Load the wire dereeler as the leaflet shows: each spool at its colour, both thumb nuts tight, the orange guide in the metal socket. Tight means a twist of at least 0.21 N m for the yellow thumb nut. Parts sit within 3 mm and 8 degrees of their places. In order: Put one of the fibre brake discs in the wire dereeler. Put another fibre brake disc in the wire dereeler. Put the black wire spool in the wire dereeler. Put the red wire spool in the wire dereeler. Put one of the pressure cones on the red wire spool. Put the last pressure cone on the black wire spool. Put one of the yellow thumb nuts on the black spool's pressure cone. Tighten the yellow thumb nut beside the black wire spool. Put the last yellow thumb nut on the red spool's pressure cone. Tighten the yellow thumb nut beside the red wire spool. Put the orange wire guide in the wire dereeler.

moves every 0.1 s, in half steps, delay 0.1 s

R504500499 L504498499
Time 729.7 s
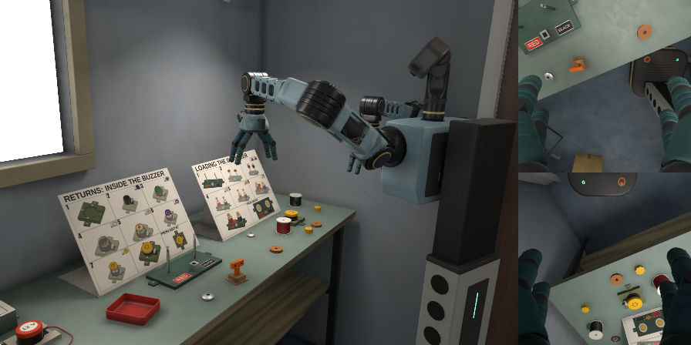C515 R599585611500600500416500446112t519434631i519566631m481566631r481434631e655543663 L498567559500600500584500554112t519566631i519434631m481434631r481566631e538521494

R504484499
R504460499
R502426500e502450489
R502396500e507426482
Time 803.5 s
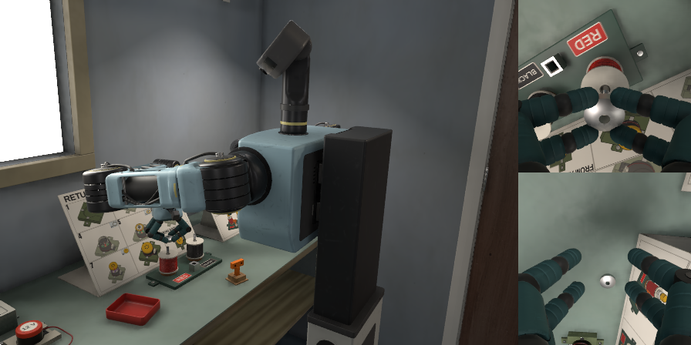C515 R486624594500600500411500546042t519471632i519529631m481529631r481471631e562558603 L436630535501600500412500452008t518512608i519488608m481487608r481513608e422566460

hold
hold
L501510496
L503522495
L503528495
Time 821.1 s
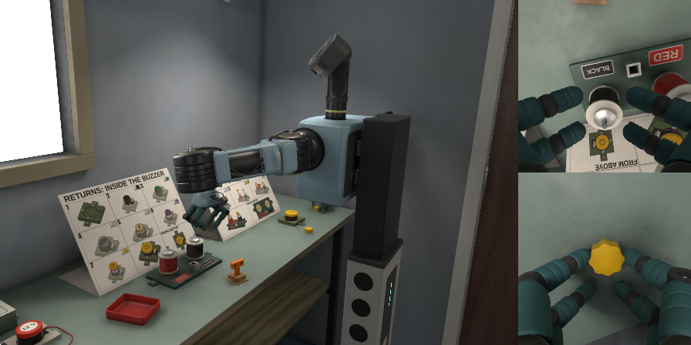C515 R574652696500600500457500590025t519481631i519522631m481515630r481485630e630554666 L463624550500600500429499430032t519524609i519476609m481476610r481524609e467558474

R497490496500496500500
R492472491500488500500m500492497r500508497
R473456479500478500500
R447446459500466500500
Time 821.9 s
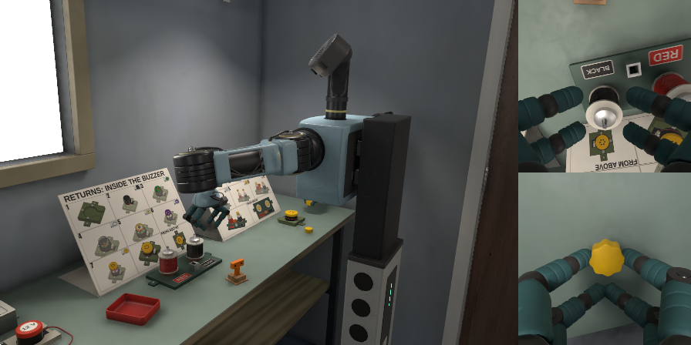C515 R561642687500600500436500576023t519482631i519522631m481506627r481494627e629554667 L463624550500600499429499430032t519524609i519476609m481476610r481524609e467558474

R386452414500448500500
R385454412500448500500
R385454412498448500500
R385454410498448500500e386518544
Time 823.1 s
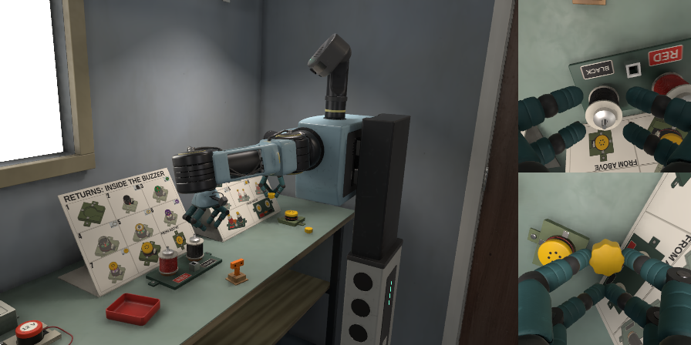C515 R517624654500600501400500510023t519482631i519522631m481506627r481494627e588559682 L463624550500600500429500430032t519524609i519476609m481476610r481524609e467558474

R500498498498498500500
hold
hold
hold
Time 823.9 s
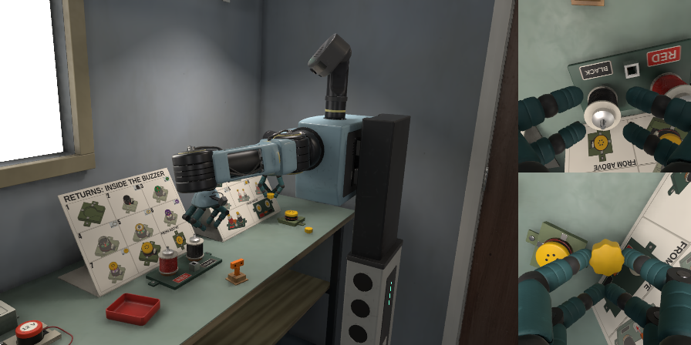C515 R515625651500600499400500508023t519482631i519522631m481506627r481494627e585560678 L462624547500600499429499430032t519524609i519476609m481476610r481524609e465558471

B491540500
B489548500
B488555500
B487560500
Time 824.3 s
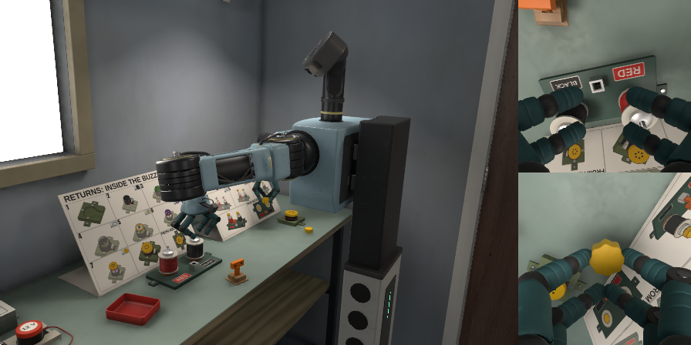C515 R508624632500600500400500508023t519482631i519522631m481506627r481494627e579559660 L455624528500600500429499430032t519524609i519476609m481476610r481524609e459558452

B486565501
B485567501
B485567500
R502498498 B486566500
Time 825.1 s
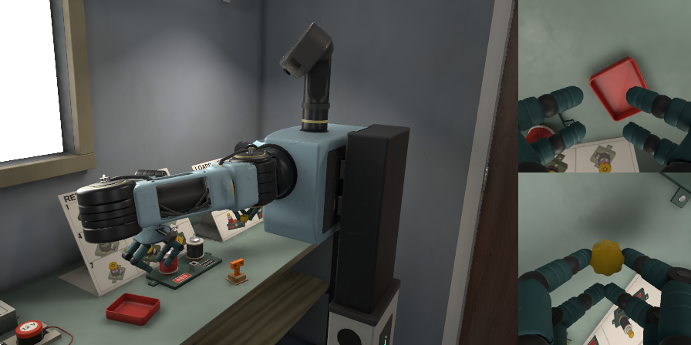C515 R491624584500600500400500508023t519482631i519522631m481506627r481494627e563560616 L438624480500600500429500430032t519524609i519476609m481476610r481524609e443558408

B492536500
B495527500
B497516500
hold
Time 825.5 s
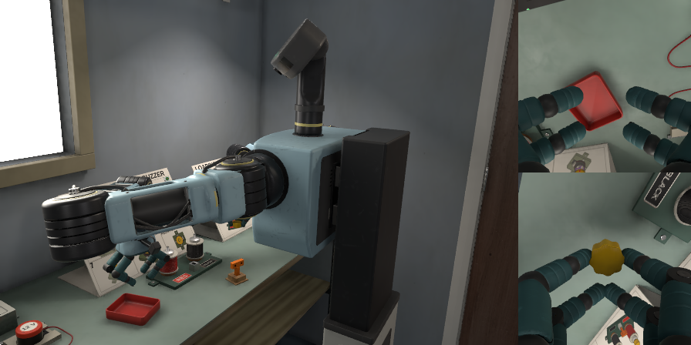C515 R486624570500600500400500508023t519482631i519522631m481506627r481494627e557560599 L433624466500600500429500430032t519524609i519476609m481476610r481524609e437558392

hold
hold
hold
hold
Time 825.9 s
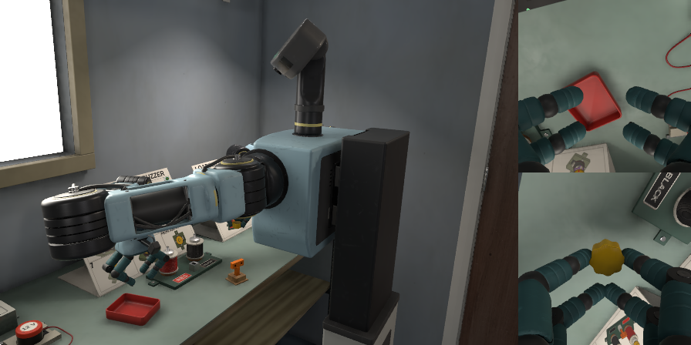C515 R486624571500600500400500508023t519482631i519522631m481506627r481494627e557560599 L433624467500600499429499430032t519524609i519476609m481476610r481524609e437558391

R480494492
R459492490
R432486487
R413482482
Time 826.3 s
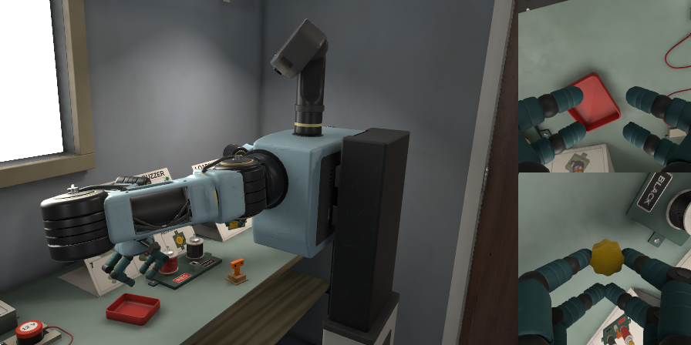C515 R481623570500600500400500508023t519482631i519522631m481506627r481494627e551560599 L433624467500600500429499430032t519524609i519476609m481476610r481524609e437558391

R396480479
R385480475
R385486475
R393496476
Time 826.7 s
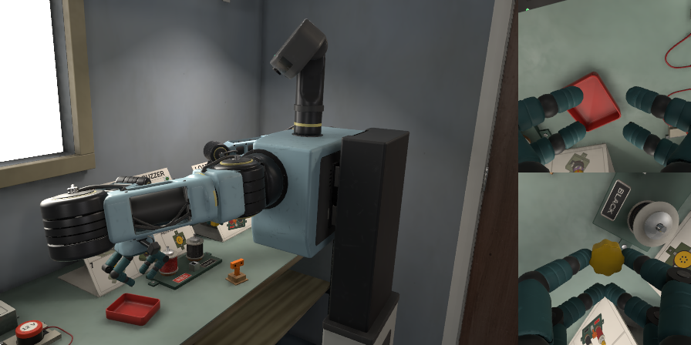C515 R464621567501600500400501508023t519483631i519522631m481506627r481494627e535560596 L433624467500600499429499430032t519524609i519476609m481476610r481524609e437558391

R417512481
R440524487
R468524494
hold
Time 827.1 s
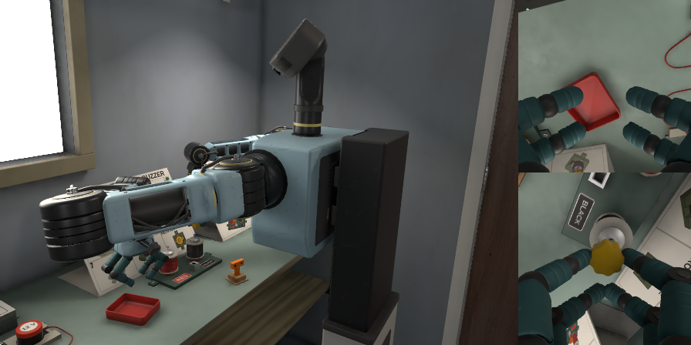C515 R453623564501600500400501508023t519483631i519522631m481506627r481494627e524561591 L433624466500600500429500430032t519524609i519476609m481476610r481524609e437558391

R498506498
hold
hold
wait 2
R504500501
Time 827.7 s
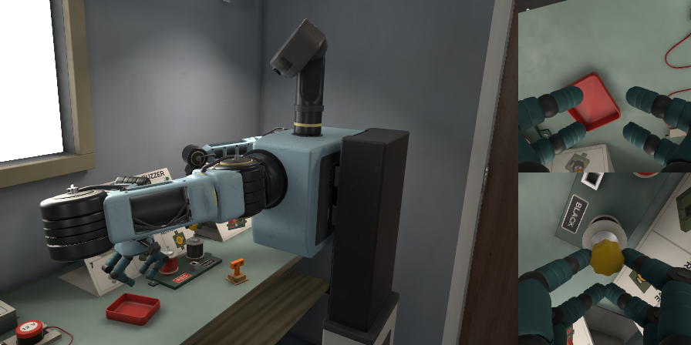C515 R452624564500600500400500508023t519483631i519522631m481506627r481494627e524562591 L433624466500600500429500430032t519524609i519476609m481476610r481524609e437558391

R505500503
hold
hold
hold
hold
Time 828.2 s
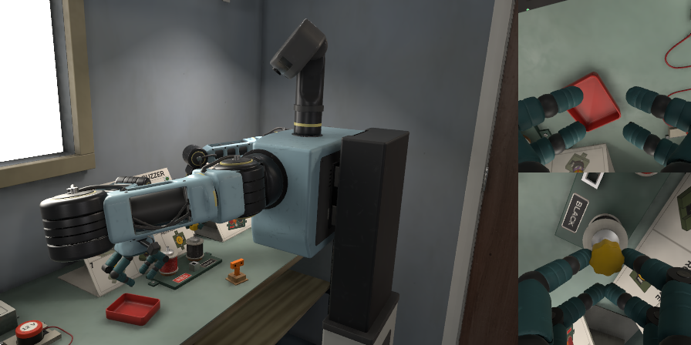C515 R452624565500600500400500508023t519483631i519522631m481506627r481494627e524562591 L433624467500600500429500430032t519524609i519476609m481476610r481524609e437558391

R504510501
R504520501
R506526501
R504524501
R504522501
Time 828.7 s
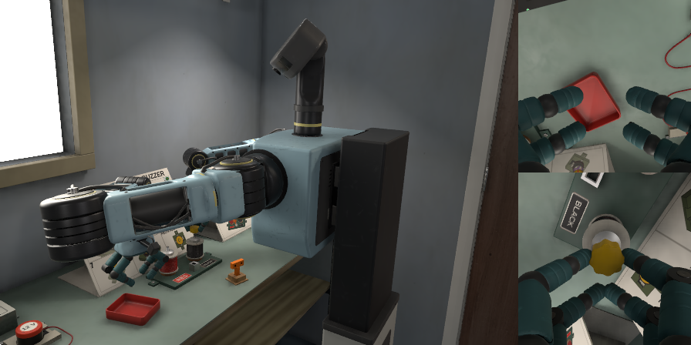C515 R453628565500600500400500508023t519483631i519522631m481506627r481494627e524563591 L433624467500600500429500430032t519524609i519476609m481476610r481524609e437558391

R502520500
R502514500
hold
hold
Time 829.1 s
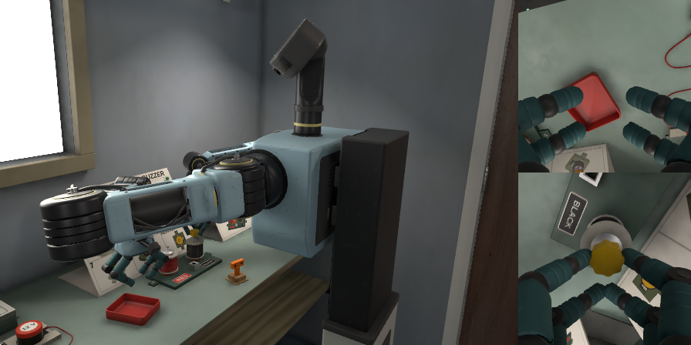C515 R453630565500600500400500508023t518483631i519522631m481506627r481494627e524564591 L433624467500600500429500430032t519524609i519476609m481476610r481524609e437558391

R509504496500548500500t500514495i500476490m500492496r500508496
R517504493500594500500t500515494i500474489m500490495r500510495
R522504488500634500500
R523502483500652500500
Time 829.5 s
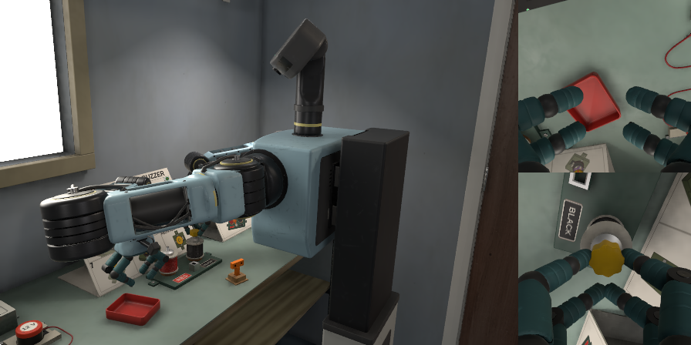C515 R454630565500600500406500534023t518483631i519521631m481506627r481494627e525565591 L433624467500600500429500430032t519524609i519476609m481476610r481524609e437558391

R521502480500658498500i500474489e504504501
R516502477500660498500
R511502473500660498500
R507502472500660500500
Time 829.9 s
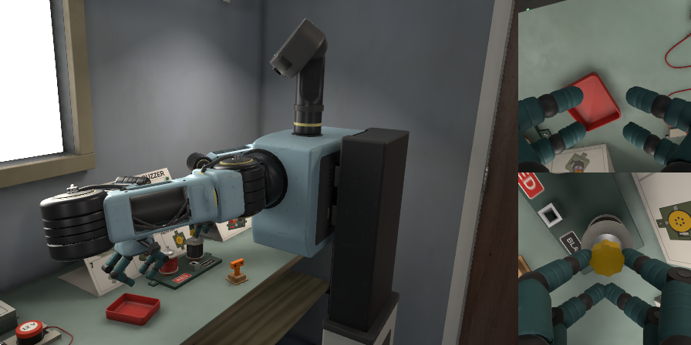C515 R456630561500600500472500596023t518483630i519522631m481506627r481494627e526566591 L433624467500600500429500430032t519524609i519476609m481476610r481524609e437558391

R501502473500660500500
R495502474500660500500
R491502475498660500500
R486502478498660500500
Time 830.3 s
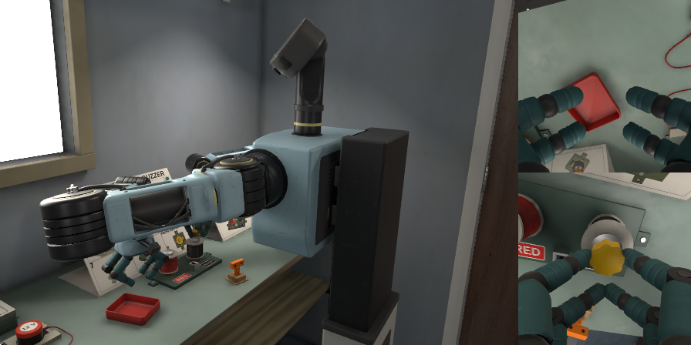C515 R455630558500600501553500585023t519483630i519522631m481506627r481494627e525568590 L433624467500600500429500430032t519524609i519476609m481476610r481524609e437558391

R482502483498660500500
R481502487498660498500
R480502492498660500500
R479502498500660500500
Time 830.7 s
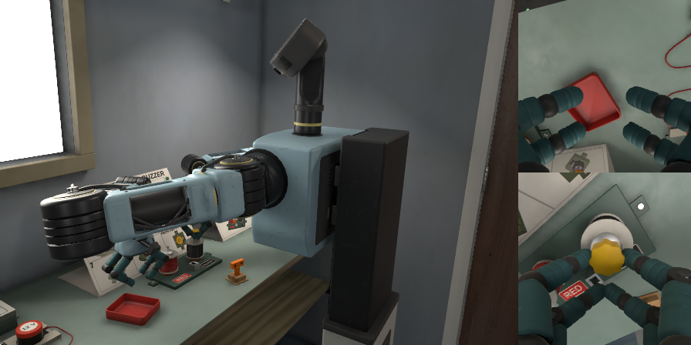C515 R452630556500600500599500516023t519483630i519521631m481506627r481494627e522570588 L433624467500600500429500430032t519524609i519476609m481476610r481524609e437558391

R480502502500660500500
R481502508500662500500
R484502513498662500500e490508492
R487502517500662500500
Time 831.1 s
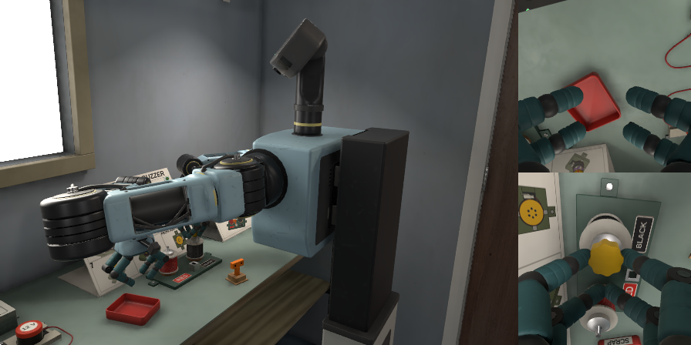C515 R449630557500600500577500436023t519482630i519521630m481506627r481494627e520572586 L433624467500600500429500430032t519524609i519476609m481476610r481524609e437558391

R492502520500660500500
R496502521500660500500
R502502522500660502500
R507502523500662502500
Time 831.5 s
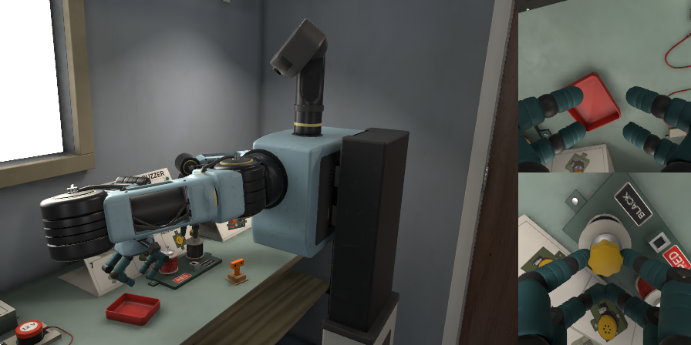C515 R447630560501600500514500401023t518482631i519520630m481506627r481494627e519573586 L433624467500600500429500430032t519524609i519476609m481476610r481524609e437558391

R512502522500662502500
R516502519500654500500t500513496i500481493m500492496r500507496
R515502513500620500500t500504499i500493498m500497499r500503499
R512502508500580500500t500499500i500501500m500501500r500499500
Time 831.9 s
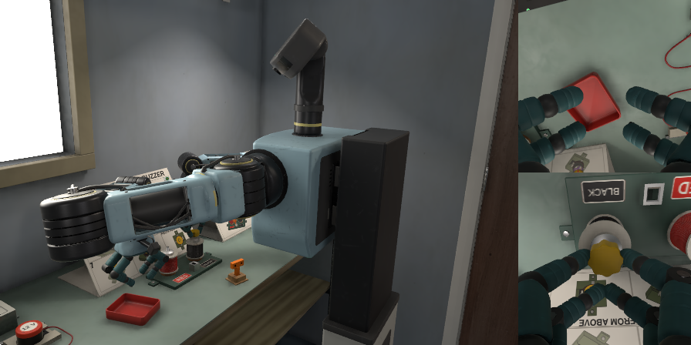C515 R449630564500600500430500429023t518481631i519521630m481506627r481494627e522576586 L433624466500600500429500430032t519524609i519476609m481476610r481524609e437558391

R509502502500542500500t500497500i500503500m500503500r500497500
Rt500495500i500505500m500505500r500495500
Rt500493500i500508500m500514502r500486502
Ri500506500m500515503r500485503
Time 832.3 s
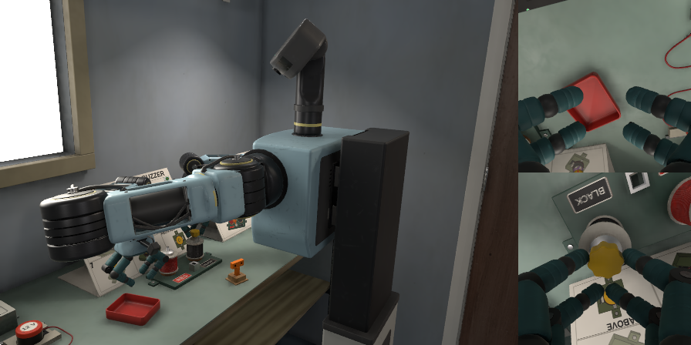C515 R450631564500600500418500442034t518476631i519526631m481511628r481489627e523577587 L433624466500600500429500430032t519524609i519476609m481476610r481524609e437558391

Rt500498500i500501500m500513503r500487503
Ri500498500m500508502r500492502
R500500500500492500500m500505501r500495501
R495500497500450500500m500503501r500497501
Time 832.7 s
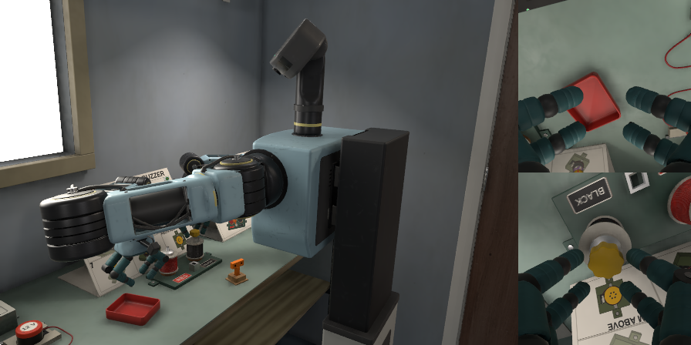C515 R450631564500600500418500442037t518474631i519527631m481524630r481476630e523577587 L433624466500600500429500430032t519524609i519476609m481476610r481524609e437558391

R490500490500402500500
R489498484500364500500
R490498478500344502500
R493498475500338500500
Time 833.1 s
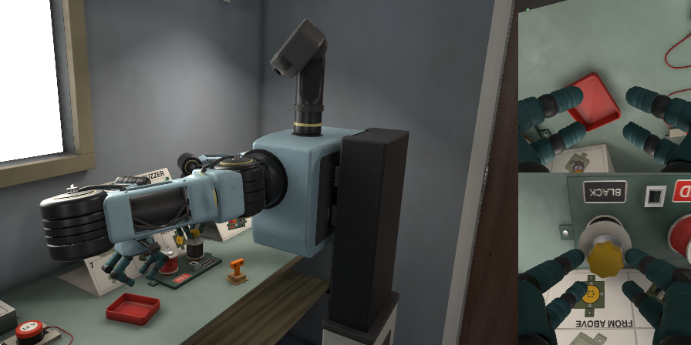C515 R448631562500600500465500406036t518474631i519526631m481526631r481474631e521575586 L433624466500600500429500430032t519524609i519476609m481476610r481524609e437558391

R499498474500334500500
R505498475500334500500
R512498475498334500500
R516498477498334500500
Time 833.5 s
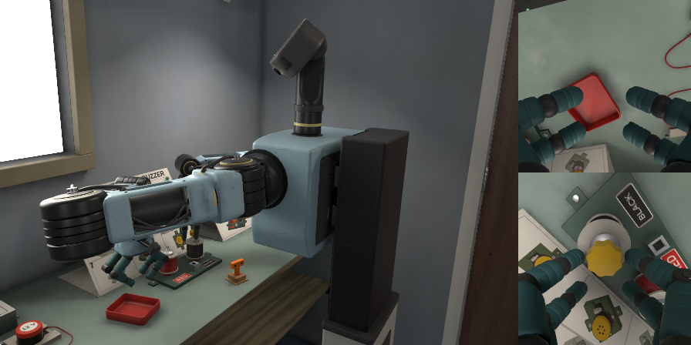C515 R448631558500600500550500413036t518474631i519526631m481526631r481474631e519573586 L433624466500600500429500430032t519524609i519476609m481476610r481524609e437558391

R521500482500334500500
R524500487500334500500
R527500491500334500500
R528498497500334500500
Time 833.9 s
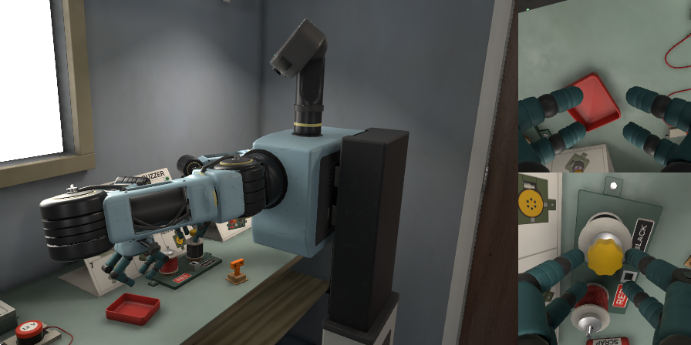C515 R451631556500600500599500484036t518474631i519526631m481526631r481474631e521571587 L433624466500600500429500430032t519524609i519476609m481476610r481524609e437558391

R529498503500334500500
R528500509500334500500
R525500513500334500500
R522500518500334500500
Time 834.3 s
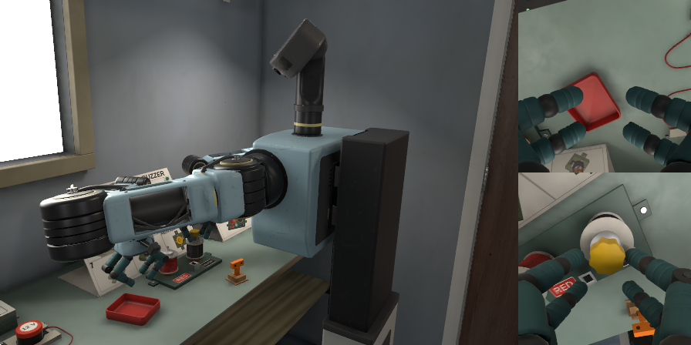C515 R455631557500600500574500567036t518474631i519526631m481526631r481474631e524569589 L433624466500600500429500430032t519524609i519476609m481476610r481524609e437558391

R518498521500334498500
R513498524500334498500
R505498526500334500500
R499500527500332500500
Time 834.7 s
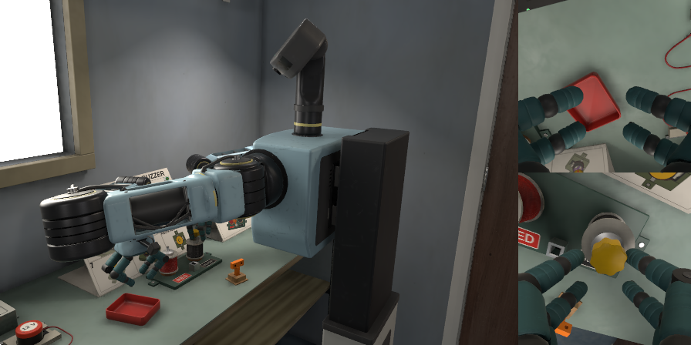C515 R457631560500600500495500600036t518474631i519526631m481526631r481474631e526567591 L433624467500600500429500430032t519524609i519476609m481476610r481524609e437558391

R495500525498334500500
R490498522500334500500
R485498519500334500500
R480498514500332500500
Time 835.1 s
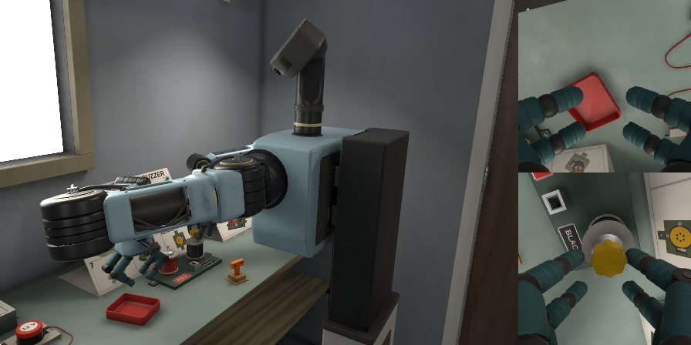C515 R455631564500600500419500559036t518474631i519526631m481526631r481474631e526565591 L433624467500600500429500430032t519524609i519476609m481476610r481524609e437558391

R477500509500340500500t500506500i500495500m500494500r500506500
R483500505500376500500t500511500i500489500m500489500r500511500
R488498502500418500500t500501500i500498500m500497500r500502500
R496498501t500504498i500491498m500491497r500509497e489490496
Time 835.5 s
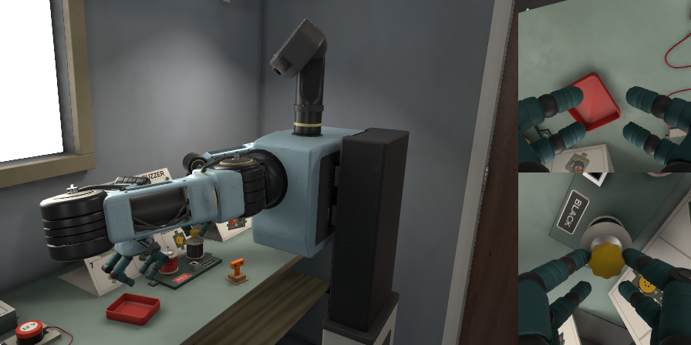C515 R452631565500600500400500495026t518480631i519522631m481520631r481480631e524565590 L433624467500600500429500430032t519524609i519476609m481476610r481524609e437558391

Rt500508496i500483494m500485494r500515494
Rt500514494i500476490m500479490r500521490
Rt500512496m500484493r500516493
Rt500514495i500475490m500489495r500511495
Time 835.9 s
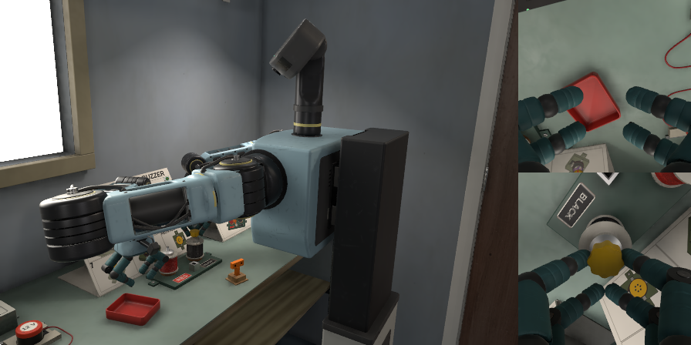C515 R451631565500600500401500483023t518482629i519521630m481506626r481494625e523564590 L433624467500600500429500430032t519524609i519476609m481476610r481524609e437558391

hold
R506498499500508500500
R512498498500548500500
R520498496500596500500
R525498493500636500500
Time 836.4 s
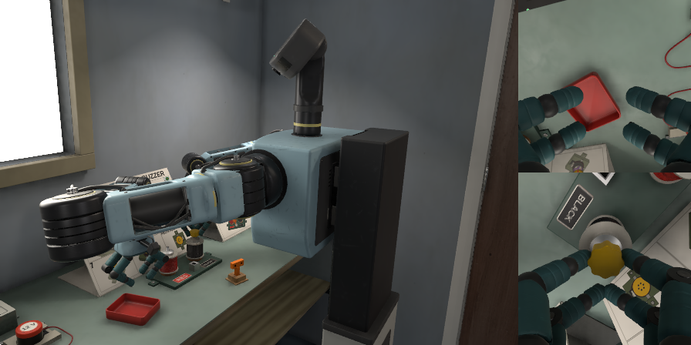C515 R452631565500600500400500502023t518482629i519521630m481506626r481494626e524564590 L433624467500600500429500430032t519524609i519476609m481476610r481524609e437558391

R526498489500656500500
R525498483500664500500
R522498477500666500500
R517498474500666500500
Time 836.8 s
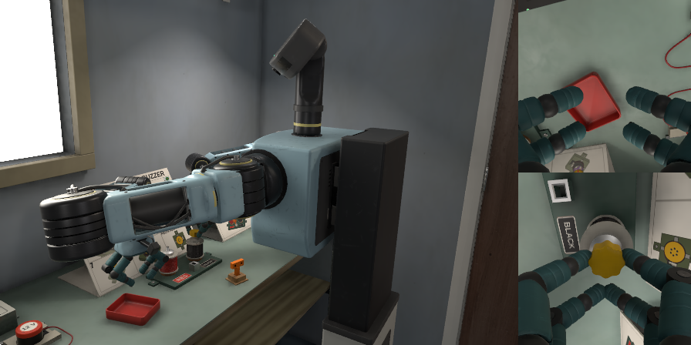C515 R455631563500600500435500576023t518482629i519522631m481506626r481494626e526565591 L433624467500600500429500430032t519524609i519476609m481476610r481524609e437558391

R511498471500666500500
R504498471500666500500
R499498472500668500500
R495498473500668500500
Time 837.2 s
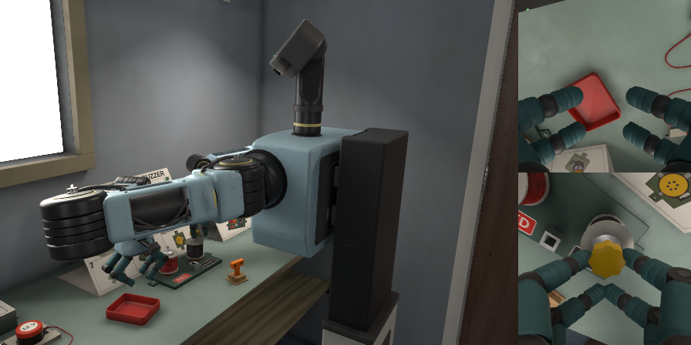C515 R456631560500600500507500600023t518483629i519522631m481506626r481494626e526567591 L433624467500600500429500430032t519524609i519476609m481476610r481524609e437558391

R489498476500668500500
R484498479500666502500
R480498483500666502500
R479498488500666502500e477508484
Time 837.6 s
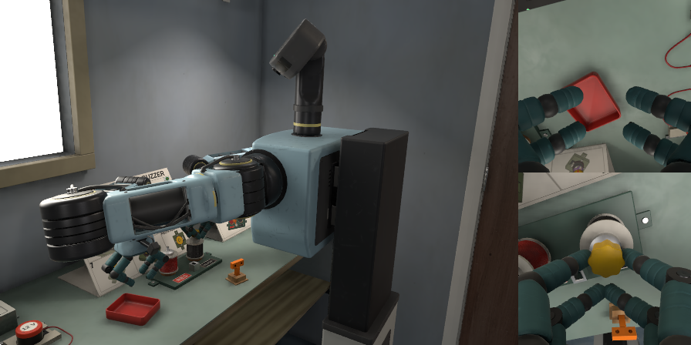C515 R454631557501600500582499558023t518482629i519521631m481506626r481494626e523569589 L433624467500600500429500430032t519524609i519476609m481476610r481524609e437558391

R476498494500668502500
R478498500500668500500
R479498506500668500500
R480498512500668500500
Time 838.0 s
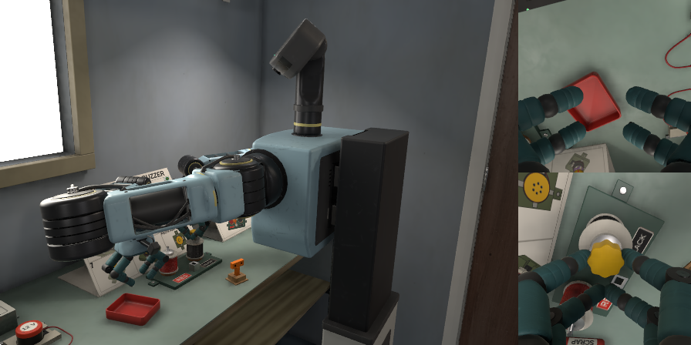C515 R450631557501600500593499462023t518482630i519520631m481506626r481494626e520571587 L433624467500600500429500430032t519524609i519476609m481476610r481524609e437558391

R485498515500668502500
R488498521500668502500
R494498524500668502500
R499498525500668500500
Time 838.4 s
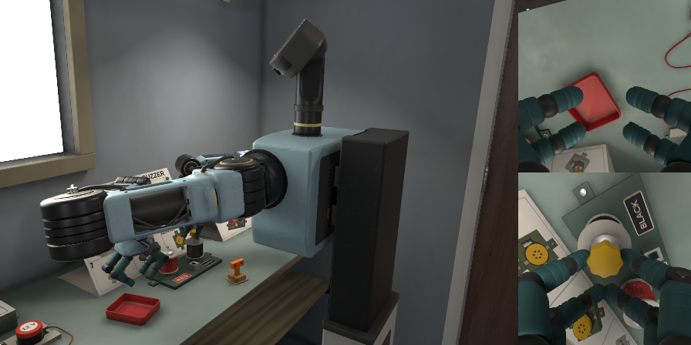C515 R448631559500600500540500408023t518481630i519520631m481506626r481494626e519573586 L433624467500600500429500430032t519524609i519476609m481476610r481524609e437558391

R505498524500666500500
R510498522500666500500
R516498519500660500500t500511497i500481493m500493497r500507497
R515498513500624500500t500504499i500493498m500498499r500502499
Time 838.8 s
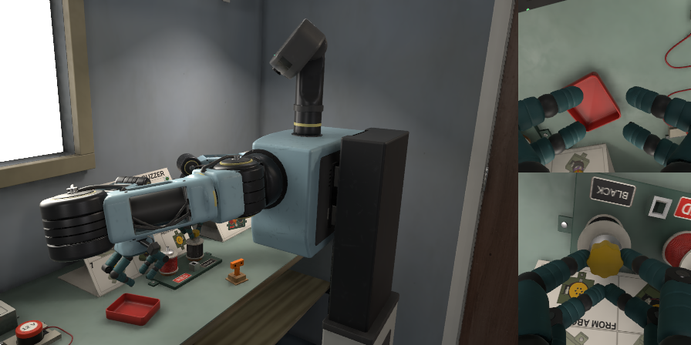C515 R448631563500600500444500417023t518481630i519520631m481506626r481494626e522576586 L433624467500600500429500430032t519524609i519476609m481476610r481524609e437558391

R514498508500582500500t500499500i500501500m500501500r500499500
R509498504t500497500i500503500m500503500r500497500
R506500501500518500500t500495500i500505500m500505500r500495500
Rt500493501i500505500m500513503r500487503
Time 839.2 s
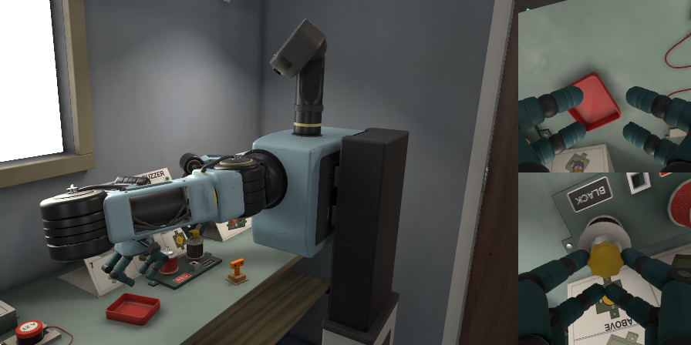C515 R450631564500600500419500441029t518478630i519523631m481509626r481491626e523577587 L433624466500600500429500430032t519524609i519476609m481476610r481524609e437558391

R502500502t501496501m500514504r500486504
Ri500501500m500513504r500487504
Rm500509502r500491502
R502498500500492500500r500495501
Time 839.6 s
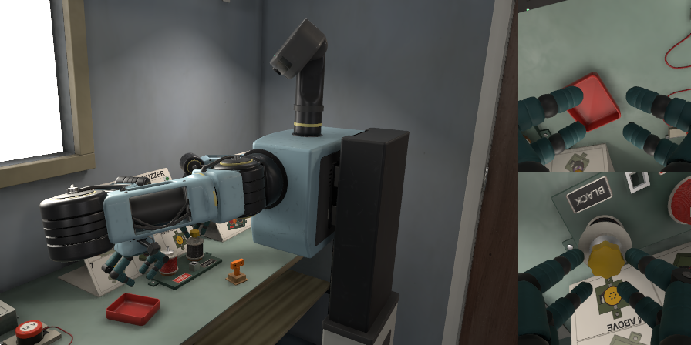C515 R450631564500600500418500442037t519474631i519527631m481523630r481477630e523577587 L433624467500600500429500430032t519524609i519476609m481476610r481524609e437558391

R495498495500450500500r500497501
R489500488500402500500
R486500482500362500500
R490498478500344500500m500501501
